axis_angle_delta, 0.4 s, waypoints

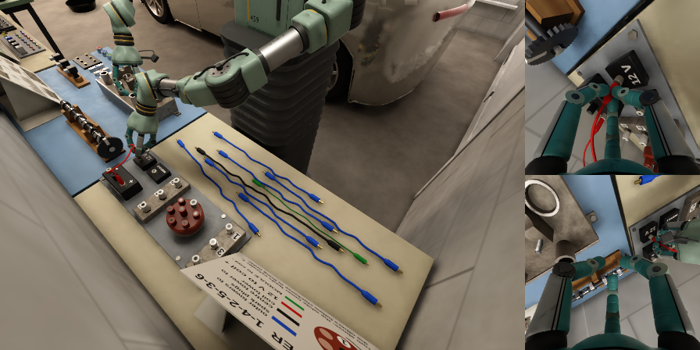R 456 -327 991, 36 27 -89, 72 53 45, 25, tips 0 -21 146, 18 10 147, -18 11 147. L 579 -154 899, 50 -7 -87, -86 9 -50, 6, tips 0 7 145, 10 -7 147, -11 -6 146. Base. Camera 733 536 1535, -46 -39 -80, -66 75 2

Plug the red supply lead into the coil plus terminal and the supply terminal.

right position: 0.1 0.0 0.0; rotation: 0.36 0.93 0.00 0.1; gripper: 2.5; thumb: 0.0 0.1 0.0; index: 0.0 0.0 0.0; middle: 0.0 0.0 0.0
left position: -0.1 0.1 -1.5; rotation: 0.27 0.96 -0.10 0.4; gripper: 0.8; thumb: 0.0 -1.0 -0.6; index: -2.7 1.3 -2.0; middle: 2.7 1.0 -1.7
base: 0.0 0.0 0.0
